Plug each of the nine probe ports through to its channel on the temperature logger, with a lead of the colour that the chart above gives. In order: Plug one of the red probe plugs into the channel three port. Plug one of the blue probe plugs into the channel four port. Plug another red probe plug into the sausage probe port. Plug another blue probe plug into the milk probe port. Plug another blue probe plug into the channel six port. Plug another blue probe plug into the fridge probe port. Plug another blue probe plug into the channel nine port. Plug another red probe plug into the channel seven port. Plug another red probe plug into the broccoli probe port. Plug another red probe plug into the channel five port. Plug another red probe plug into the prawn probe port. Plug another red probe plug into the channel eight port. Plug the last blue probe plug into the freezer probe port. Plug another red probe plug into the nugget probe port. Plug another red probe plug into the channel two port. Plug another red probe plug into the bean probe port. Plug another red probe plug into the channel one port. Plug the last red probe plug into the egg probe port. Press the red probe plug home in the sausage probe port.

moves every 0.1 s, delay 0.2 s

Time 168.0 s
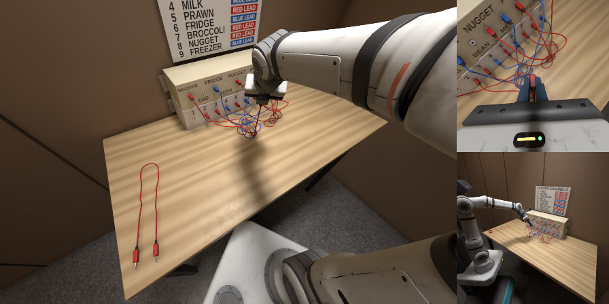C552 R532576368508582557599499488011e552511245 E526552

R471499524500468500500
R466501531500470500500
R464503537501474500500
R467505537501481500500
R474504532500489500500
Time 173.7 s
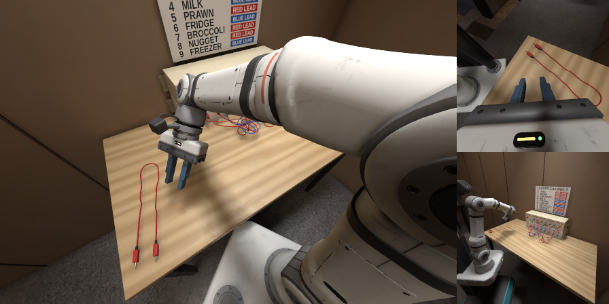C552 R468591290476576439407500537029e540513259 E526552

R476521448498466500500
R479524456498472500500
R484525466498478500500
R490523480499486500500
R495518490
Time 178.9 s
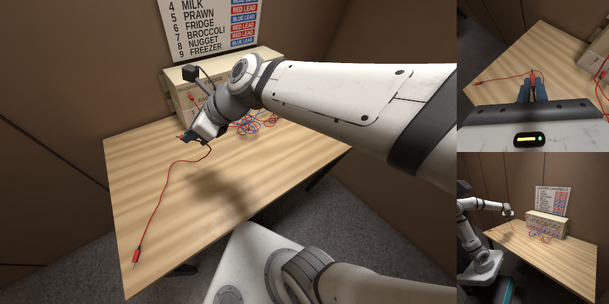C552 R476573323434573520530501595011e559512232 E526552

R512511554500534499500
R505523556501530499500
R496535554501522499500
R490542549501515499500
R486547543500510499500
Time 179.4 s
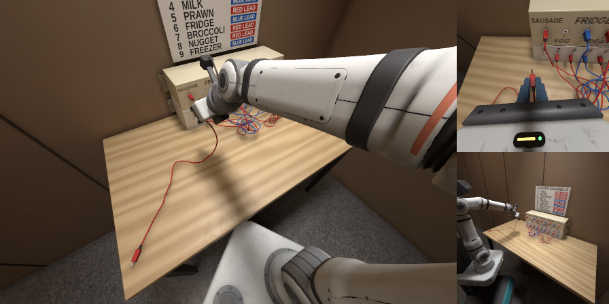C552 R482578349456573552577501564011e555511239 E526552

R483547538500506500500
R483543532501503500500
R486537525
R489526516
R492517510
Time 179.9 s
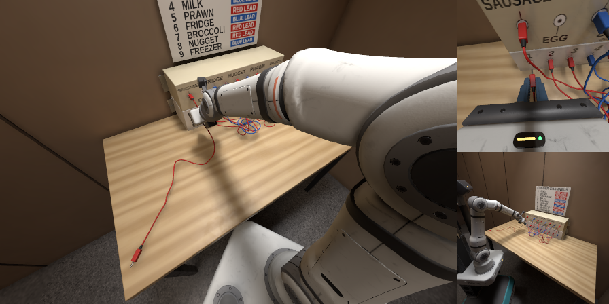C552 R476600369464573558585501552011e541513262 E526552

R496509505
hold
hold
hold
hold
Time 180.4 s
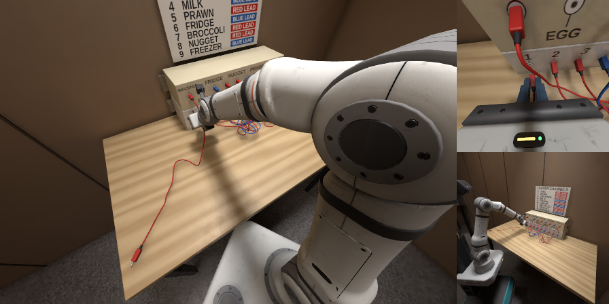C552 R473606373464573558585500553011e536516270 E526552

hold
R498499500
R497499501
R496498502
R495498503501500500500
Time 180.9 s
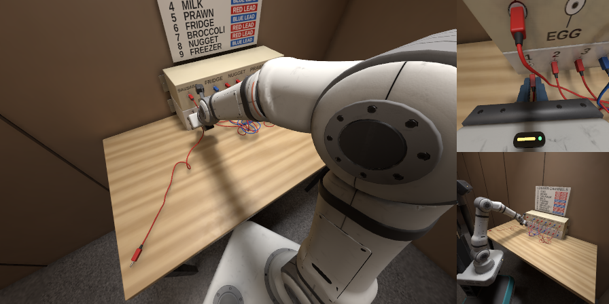C552 R473606373464573558585500553011e536516270 E526552

R495498503
R496500504
R497500505
R497500506
R497500506
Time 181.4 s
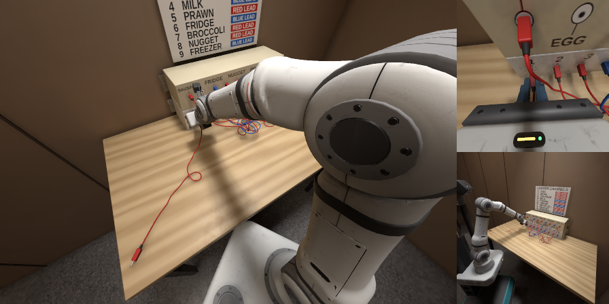C552 R471606374464573559585500553011e535517271 E526552

R496500506
R495500506501500501500
R495501506
R495501508
R494501509
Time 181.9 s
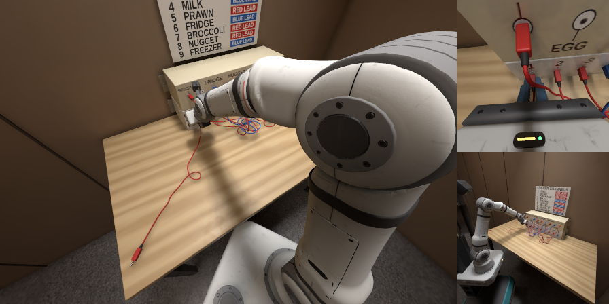C552 R470606377464573559585500552011e534517273 E526552

R494501509
hold
hold
R498500502
R500500499500500500500
R501500498
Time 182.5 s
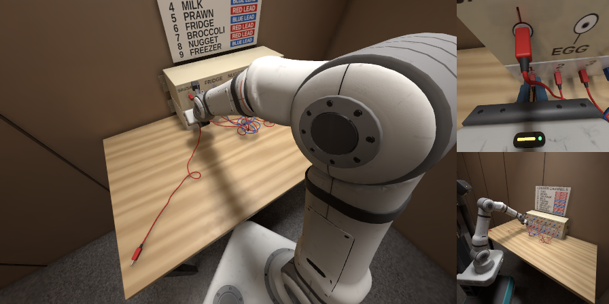C552 R469606378464572559585500552011e533518275 E526552

hold
hold
R500500499499500499518
R501499498
R503493494499499500500
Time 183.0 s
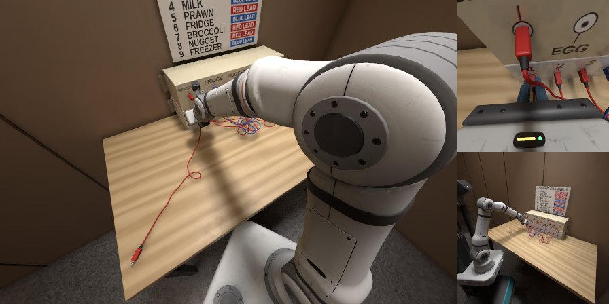C552 R469606377464572559585500552011e534518273 E526552

R506484489499498500500
R511471480499497500500
R515461470500495499500
R516453462500493499500
R515453457499490499500
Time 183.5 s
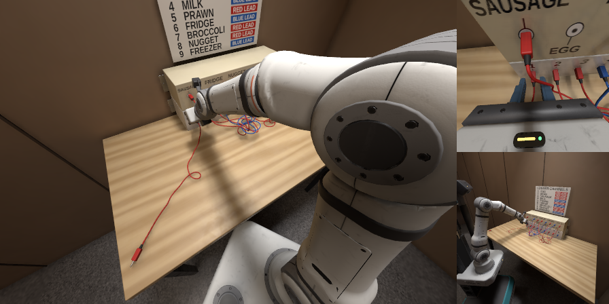C552 R472600373463573558584500554029e537515268 E526552

R511456452498485500500
R507461446498480500500
R497474441499472499500
R487488438499466498500
R479502439498462498500
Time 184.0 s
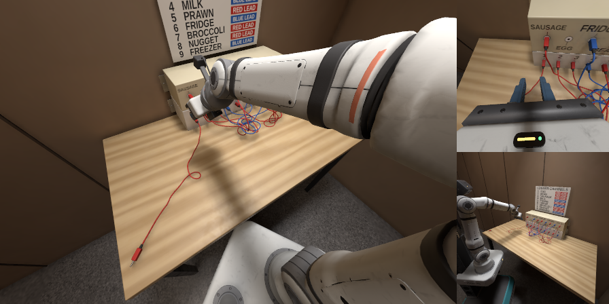C552 R478577351452574548571500571029e552511245 E526552

R476511442498461498500
R475516444499460498500
R475519444499460498500
R476519444499461498500
R476519444499461498500
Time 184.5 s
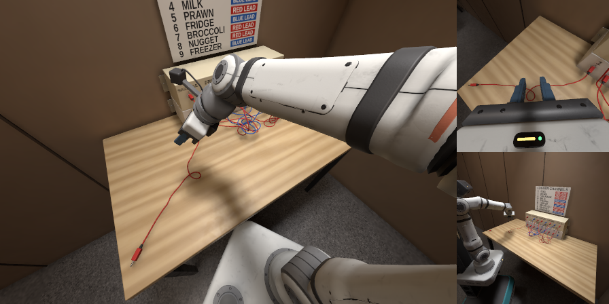C552 R469578321436576510515500599029e556511239 E526552

R477519443500461498500
R477519443500461498500
R477520443501461498500
R478521443501460498500
R478523443501461498500
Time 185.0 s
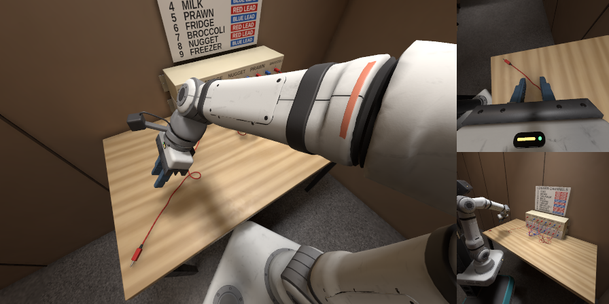C552 R457587292447579469450500586029e549511247 E526552

R479525444501462499500
R482528452502468499500
R486530463501475499500
R491527478501485500500
R495522490500493500500
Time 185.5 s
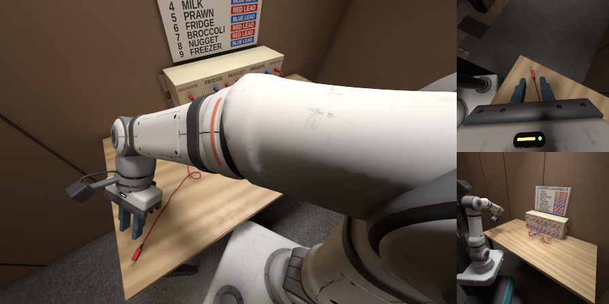C552 R446599264478581446408501538029e534513254 E526552

R500512497
hold
hold
hold
R499504500
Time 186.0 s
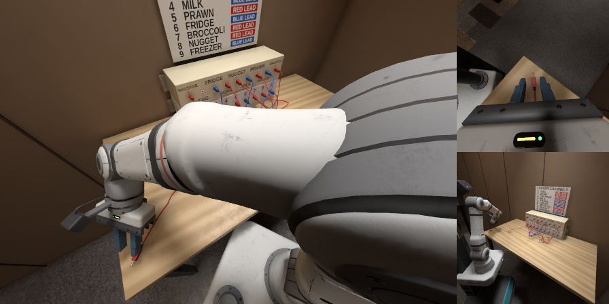C552 R444608258486582444403501525029e526515256 E526552

R498509500500499501500
R498516499
R499520499
R500520500501500500500
R500517500
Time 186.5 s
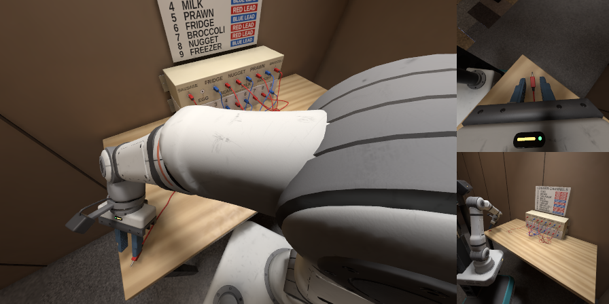C552 R443611258486581444403500524029e524516257 E526552

R500511500
R500507500
hold
R500501500500500500471
hold
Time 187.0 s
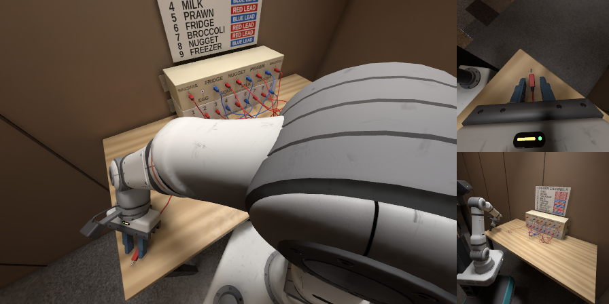C552 R443619258486582444403500524029e521517258 E526552

hold
hold
hold
hold
R500498501
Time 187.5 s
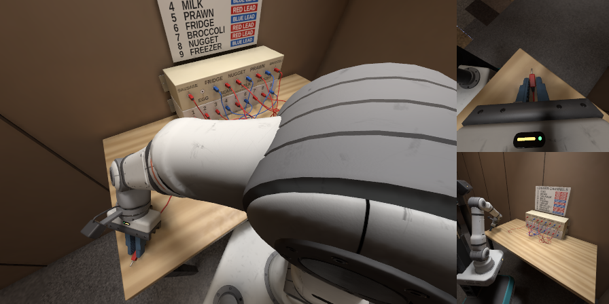C552 R443619258486582444403500524012e521517258 E526552

R500491501500502500500
R500481502500505500500
R503466507500510500500
R506454515500515500500
R510448525500521500500
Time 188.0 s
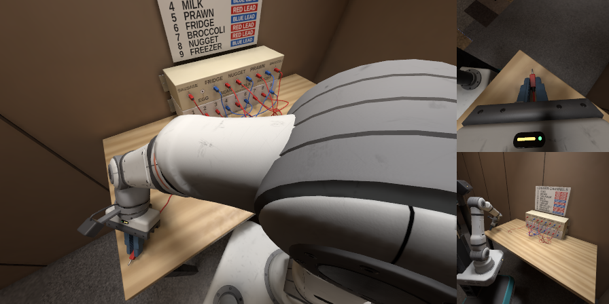C552 R443615259484582445404500527011e523516257 E526552

R513450534500526500500
R517455543499530500500
R520461549500532500500
R522468553500534500500
R524474556500536500500
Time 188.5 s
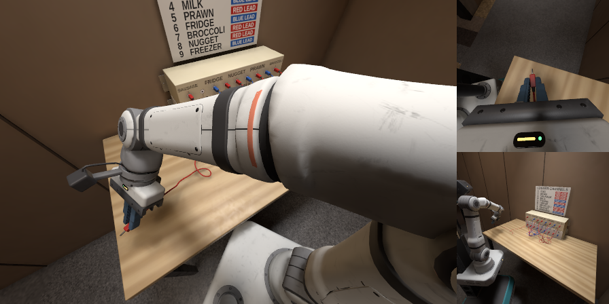C552 R449592273464582455421500562011e542512250 E526552

R525481559500537499500
R526486561500538499500
R527490562500538499500
R529494562501538499500
R529497563501538499500
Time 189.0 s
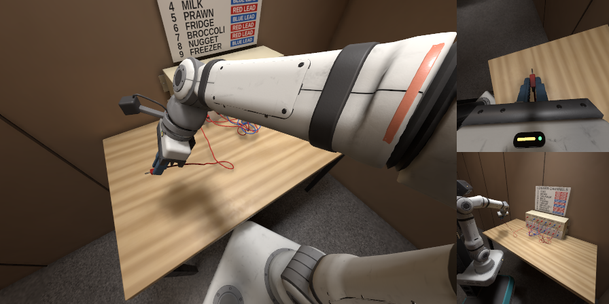C552 R461579301444582484473501596011e554511242 E526552

R530498564501538499500
R531499565500537500500
R531500565500536500500
R529500565501535499500
R525500565501533499500
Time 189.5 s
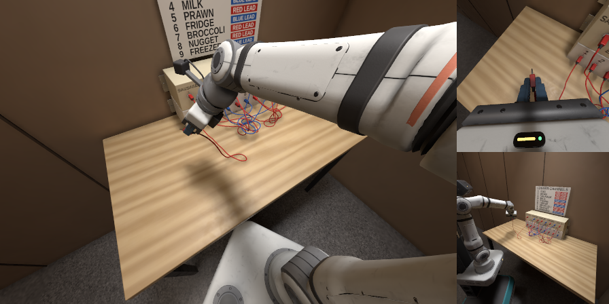C552 R476576333446582521538501593011e554511241 E526552

R517502565500529499500
R508504564500524499500
R497506556501516499500
R491506545501509500500
R489505531501504500500
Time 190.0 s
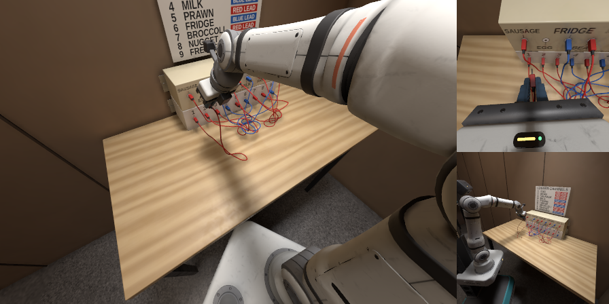C552 R487576365465582545580501560011e547512256 E526552

R490504520
R494501509
hold
R500500500
hold
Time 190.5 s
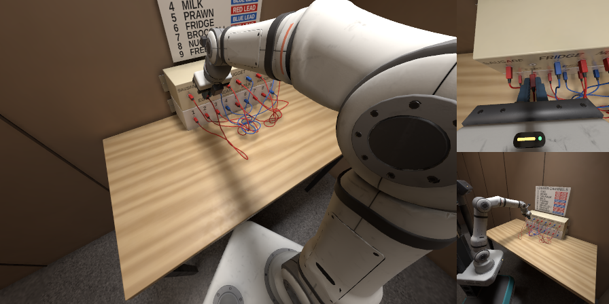C552 R483578380469582548585500553011e541515268 E526552

R499500500
R499500502500501500500
R499500504501501500500
R499500505
R498499505
R497500505
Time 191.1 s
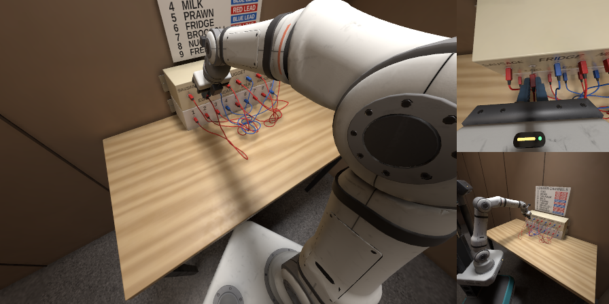C552 R483578381470582549585500553011e540515269 E526552

R496500505
R496500505
R495501506
R495501507501500501500
R495501507
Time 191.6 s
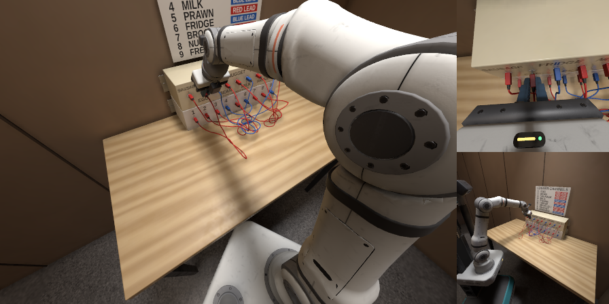C552 R482578383470582549585500553011e539516271 E526552

R494501508
R494501509
R495501507
hold
hold
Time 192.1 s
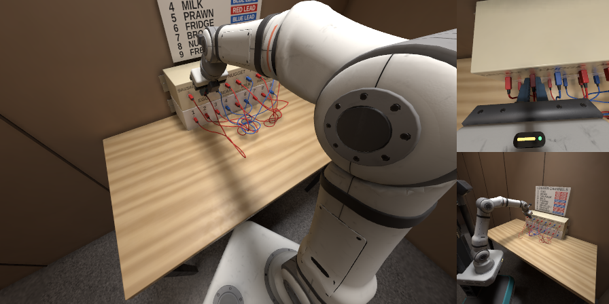C552 R480578385470582549585500552011e538517273 E526552

R498501502
R500501499501500501500
R501500498
hold
hold
R500500499499500499518
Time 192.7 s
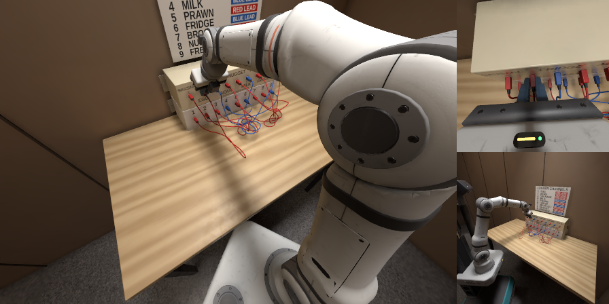C552 R481578385469581550585500552011e539516272 E526552

hold
R504497494
R509491486
R517483472
R518479461
R503480462499499500500
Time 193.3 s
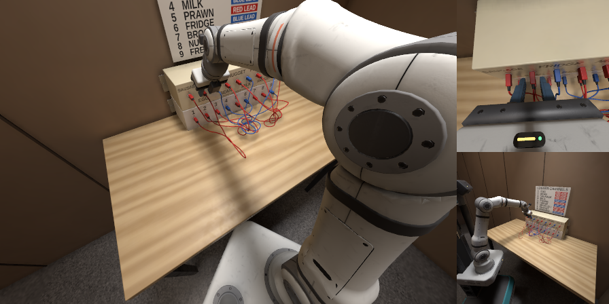C552 R482577382470581550585500552029e540515270 E526552

R482487472
R466501492498499499500
R464509507
R473511515
R485508514
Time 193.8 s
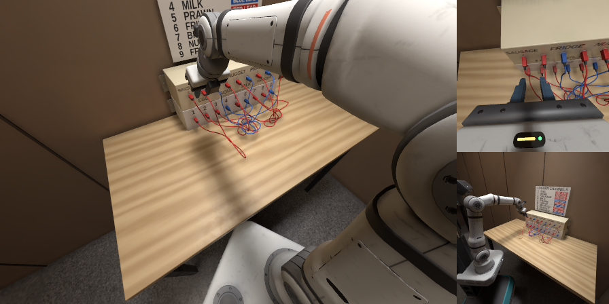C552 R480570368469582549585500553029e544513259 E526552

R495504507
R498502503500500500500
hold
hold
R499503503
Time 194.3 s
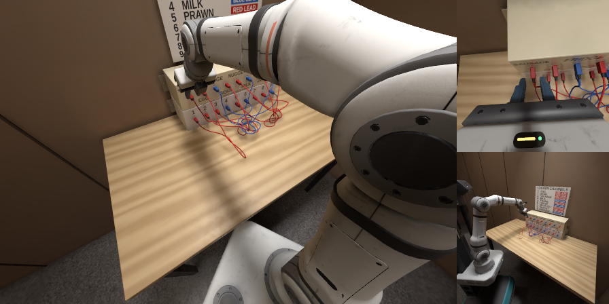C552 R472574373470582548585500553029e538515266 E526552

R497505505
R495509509
R495510510501501501500
R496509508
R497506505
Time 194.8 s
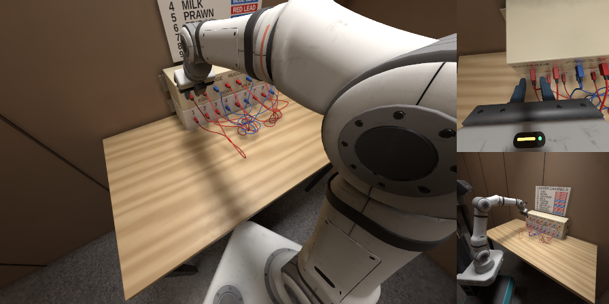C552 R471576375470583548585500553029e537515268 E526552

R498502502
hold
hold
R500500500500500500471
hold
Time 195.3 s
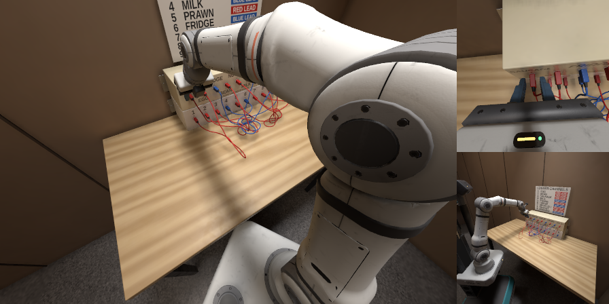C552 R469578378470582549585500553029e536516270 E526552

hold
hold
hold
hold
hold
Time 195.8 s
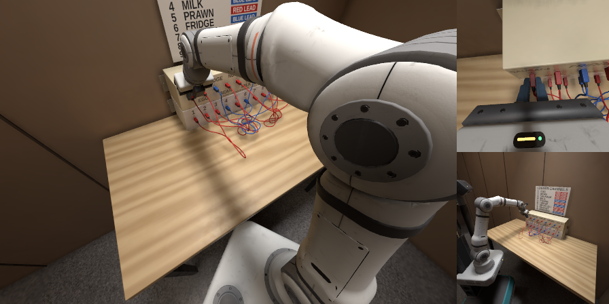C552 R469578378470582549585500553011e536516270 E526552

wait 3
R500499501
R499500502
R498500503501500500500
R497500505
R497500506
R496500506502500501500
R496501507
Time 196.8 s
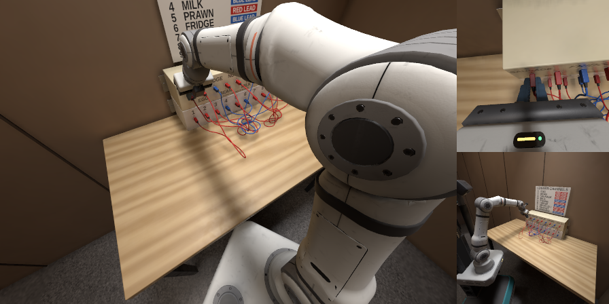C552 R469578378470582548585500553011e535517271 E526552

hold
hold
R499500503501500501500
R501500499
hold
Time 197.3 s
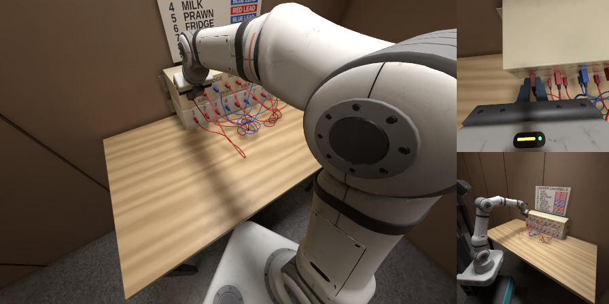C552 R469579378470582548585500553011e535517272 E526552

R501500499500500500500
hold
hold
R501499499500500500518
R501499498
R505496493
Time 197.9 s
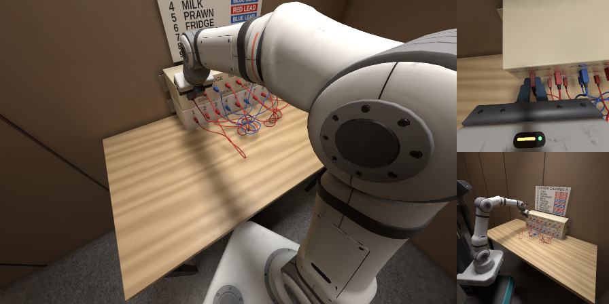C552 R469578377470582549585500553011e536516270 E526552

R510491485
R521485474499500499500
R532481467
R545479466498500498500
R554481472497500498500
